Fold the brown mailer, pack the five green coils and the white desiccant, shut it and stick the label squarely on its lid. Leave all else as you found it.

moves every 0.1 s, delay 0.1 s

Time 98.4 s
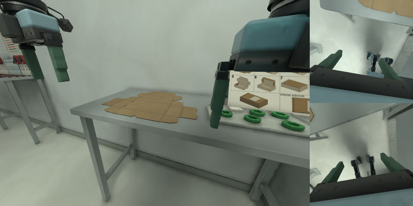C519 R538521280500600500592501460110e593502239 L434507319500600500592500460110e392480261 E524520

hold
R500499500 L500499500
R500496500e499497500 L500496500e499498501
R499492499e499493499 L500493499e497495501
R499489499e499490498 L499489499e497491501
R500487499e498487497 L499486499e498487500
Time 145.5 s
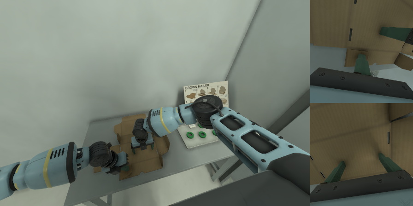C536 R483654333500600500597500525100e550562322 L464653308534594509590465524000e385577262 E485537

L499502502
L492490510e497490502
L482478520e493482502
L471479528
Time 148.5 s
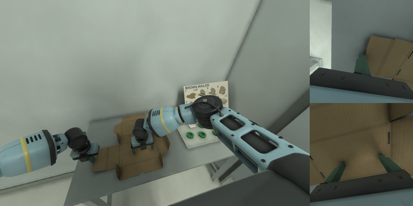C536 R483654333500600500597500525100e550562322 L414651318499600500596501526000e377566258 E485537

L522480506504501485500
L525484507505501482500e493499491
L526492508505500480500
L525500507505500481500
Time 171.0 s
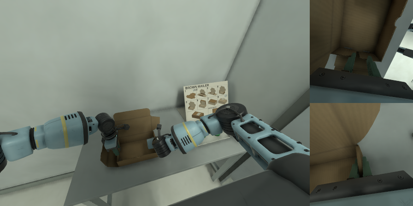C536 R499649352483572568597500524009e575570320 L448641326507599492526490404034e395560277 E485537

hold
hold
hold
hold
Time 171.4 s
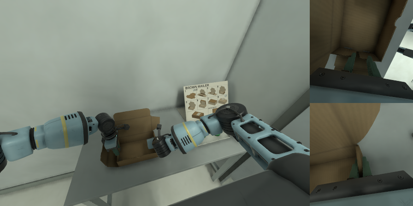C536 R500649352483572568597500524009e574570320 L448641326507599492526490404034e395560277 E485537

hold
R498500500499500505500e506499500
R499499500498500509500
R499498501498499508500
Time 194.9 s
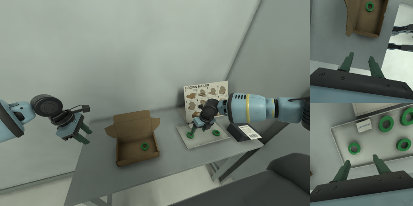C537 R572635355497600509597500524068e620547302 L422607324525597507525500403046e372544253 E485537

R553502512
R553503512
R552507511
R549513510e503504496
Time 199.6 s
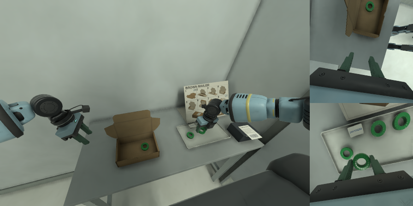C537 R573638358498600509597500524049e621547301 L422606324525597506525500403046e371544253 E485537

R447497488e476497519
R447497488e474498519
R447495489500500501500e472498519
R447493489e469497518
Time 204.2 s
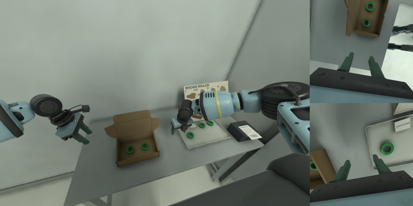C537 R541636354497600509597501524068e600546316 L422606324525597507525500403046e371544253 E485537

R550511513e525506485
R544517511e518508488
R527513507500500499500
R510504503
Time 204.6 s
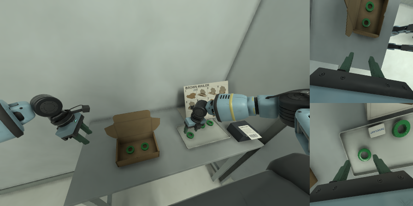C537 R561642360497600509597501524068e611548309 L422606324525597507525500403046e371544253 E485537

R500500500
hold
hold
hold
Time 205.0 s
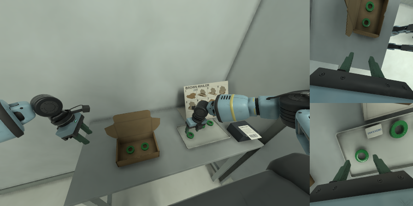C537 R562642360497600509597500524068e612549309 L422607324525597506525500403046e372544253 E485537

R499515502
R499528503
R500529501
R500518501
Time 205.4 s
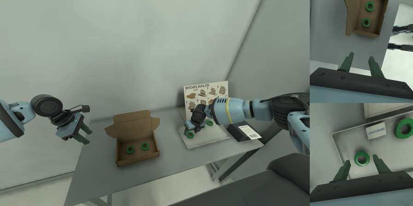C537 R562650360498600508597500524068e609552310 L422607324525597506525500403046e372544253 E485537

R500509500
hold
L500500500
R500500500500500500460
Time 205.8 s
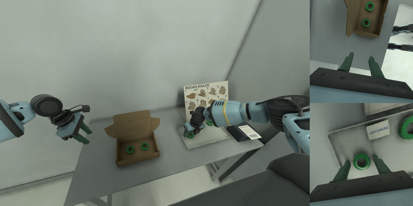C537 R561653361497600509597500524068e608555311 L422607324525597507525500403046e372544253 E485537

R500500500500500500460
R500500500500500500460
R500500500500500500460
R500497500500500500490
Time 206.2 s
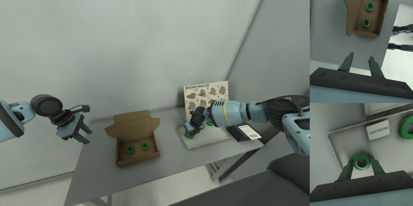C537 R561653361498600509597500524049e608555311 L422607324525597506525500403046e372544253 E485537

R500480500500500500490
R500464501500500500490e510480495
R500471501
R500490499
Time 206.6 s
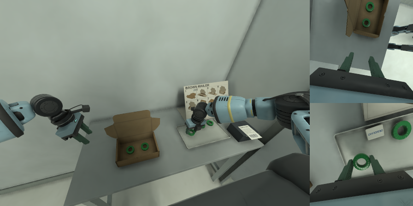C537 R561643361497600509597500524049e610550310 L422606324525597506525500403046e371544253 E485537

hold
hold
hold
hold
R482489495
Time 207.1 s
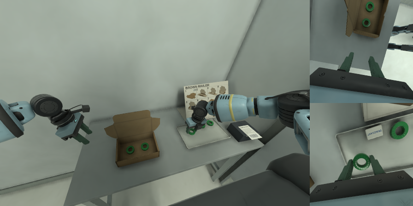C537 R562642360498600509597500524049e611549309 L422606324525597506525500403046e372544253 E485537

R464481489
R451484486
R448495484e472496516
R447498484e467497517
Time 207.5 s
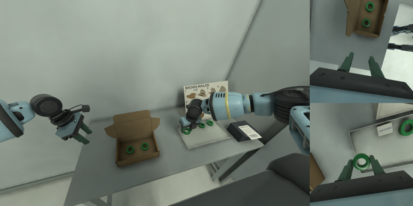C537 R549637357498600509597500524049e606547312 L422606324525597507525500403046e372544253 E485537

R447496484500500501500e466497515
R447493484e465497514
R447491484e463497513
R447490485e461498511
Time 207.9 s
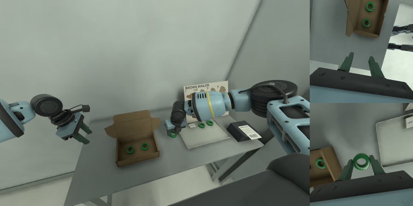C537 R526636350497600509597500524049e591546319 L422606324525597506525500403046e372544253 E485537

R447491486e458499509
R447498487e455503507
R448507487e453509505
R452518490e454516502
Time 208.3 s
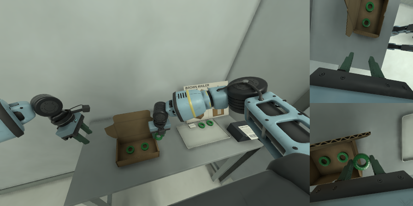C537 R503633344498600509597500524049e573546323 L422607324525597506525500403046e372544254 E485537

R458528492e457522499
R472534495e468525497
R486532498e481522497
R496521499
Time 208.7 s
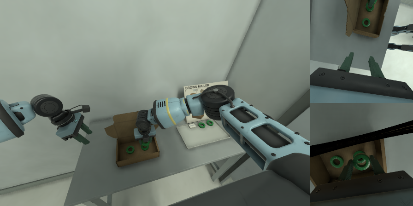C537 R486644340498600508597500524049e555554323 L422607324525597506525500403046e372544253 E485537

R500508500501500500511
hold
hold
hold
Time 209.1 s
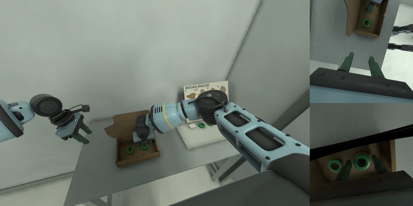C537 R485649340498600509597500524060e553558322 L422606324525597507525500403046e371544253 E485537

hold
hold
hold
R500489500
R501477500
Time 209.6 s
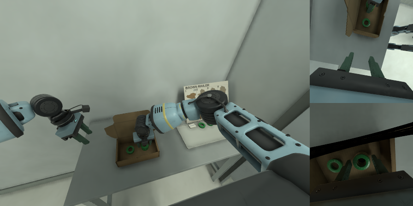C537 R485649339498600509597500524060e553558322 L422606324525597506525500403046e372544253 E485537

R507463502
R515457504499500500500e522471503
R530464508e533473502
R544480511e543483499
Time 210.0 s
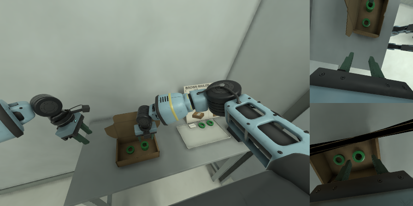C537 R489633341497600509597500524060e559549324 L422606324525597507525500403046e372544253 E485537

R552495514e546493497
R553504516e545498494
R553511515e542503493
R551510516e540503491
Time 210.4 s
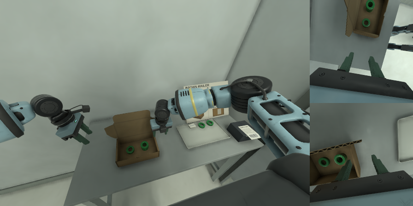C537 R511631347497600509597501524060e578545323 L422607324525597506525500403046e371544253 E485537

R552510517e537504489
R551509519500500500503e534503488
R552508520e531503488
R552508520e529504488
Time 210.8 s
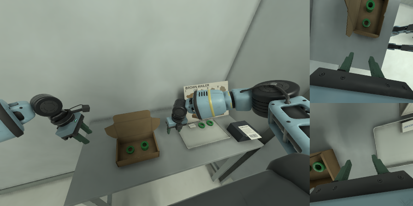C536 R533636355497600509597501524063e594546318 L422606324525597507525500403046e371544253 E485537

R550503522
R550502523501500499503
R551502523
R551501522e516503490
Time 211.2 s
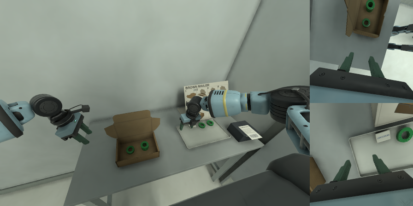C537 R555637364497600509597500524066e606547312 L422606324525597507525500403046e371544253 E485537

R551500522e513502491
R550499523500500500500e510503493
R551500522e508505494
R551500521500500499503e505507496
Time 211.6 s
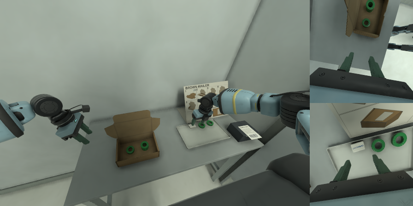C536 R577637374497600509597501524066e612549308 L422607324525597506525500403046e372544253 E485537

R552500521e502507498
R551504519e497510502
R549510518
R543513517
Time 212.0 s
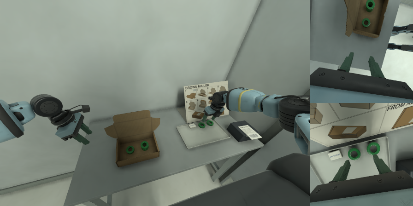C537 R599638383497600509597501524069e613553308 L422606324525597506525500403046e371544253 E485537

R526511509
R508504503
R500500501
hold
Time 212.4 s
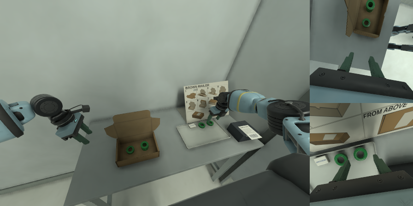C537 R608642386497600509597501524069e609559310 L422606324525597506525500403046e372544253 E485537

R499502501
R497507505
R496512508
R496517506
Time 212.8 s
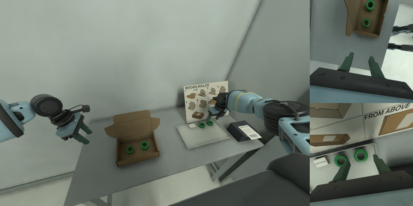C537 R608644388497600509597500524069e607560311 L422606324525597506525500403046e371544253 E485537

R498519502
R500519500
R501516500
R500509500
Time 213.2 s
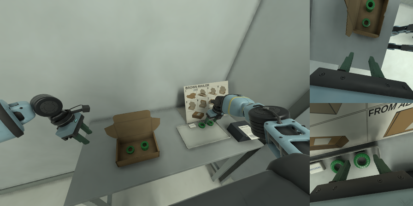C537 R607652389497600509597501524069e600567313 L422606324525597506525500403046e372544253 E485537

R500503500
hold
R500500500500500500460
R500500500500500500460
R500500500500500500460
